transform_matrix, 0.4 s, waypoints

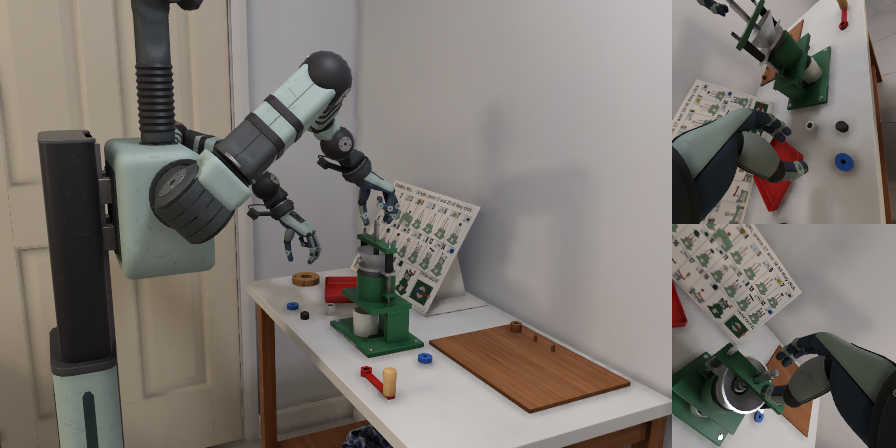R 514 15 276, 3 1 -100, 100 1 3, 38, tips 12 14 104, 20 64 105, 6 65 106, -9 36 50. L 421 248 133, 0 0 -100, -74 67 0, 41, tips 13 -13 105, 20 -66 105, 5 -66 105, -8 -34 55. Base. Camera -131 -1227 609, 39 89 -24, 92 -40 0
right matrix: -0.013 0.999 0.032 0.514 1.000 0.013 0.006 0.015 0.006 0.033 -0.999 0.276; gripper: 0.038; thumb: 0.012 0.014 0.104; index: 0.020 0.064 0.105; middle: 0.006 0.065 0.106; ring: -0.009 0.036 0.050
left matrix: -0.673 -0.739 0.003 0.421 -0.739 0.673 0.004 0.248 -0.005 0.000 -1.000 0.133; gripper: 0.041; thumb: 0.013 -0.013 0.105; index: 0.020 -0.066 0.105; middle: 0.005 -0.066 0.105; ring: -0.008 -0.034 0.055
base: 0.000 0.000 0.000

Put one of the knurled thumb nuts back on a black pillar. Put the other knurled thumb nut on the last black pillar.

right matrix: -0.150 0.988 0.023 0.530 0.989 0.150 0.012 -0.053 0.008 0.025 -1.000 0.303; gripper: 0.041; thumb: 0.012 0.013 0.104; index: 0.020 0.066 0.105; middle: 0.006 0.066 0.106; ring: -0.008 0.034 0.055
left matrix: -0.689 -0.724 0.009 0.399 -0.724 0.689 -0.002 0.247 -0.005 -0.008 -1.000 0.058; index: 0.019 -0.066 0.105
